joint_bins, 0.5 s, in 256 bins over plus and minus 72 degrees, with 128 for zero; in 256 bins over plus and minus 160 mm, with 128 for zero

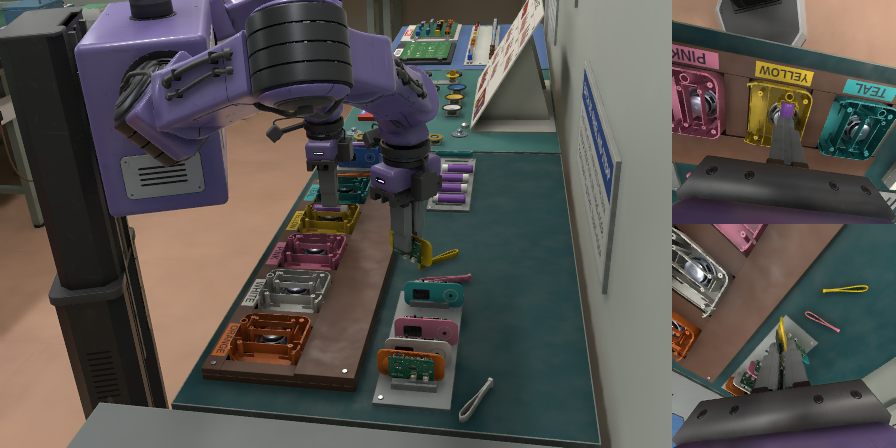R joints 133 53 40 131 79 77 -78, 378 -205 108, 0 -1 -100, 85 52 -1, 10. L joints 107 33 61 136 -72 -78 102, 298 74 59, 1 0 -100, 35 94 0, 0. Torso joints 727. Base. Camera 170 -1154 618, 10 89 -44, 99 -14 -6

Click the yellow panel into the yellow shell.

114 107 149 131 128 127 236 0 135 137 132 126 141 122 117 0 128 128 128 128
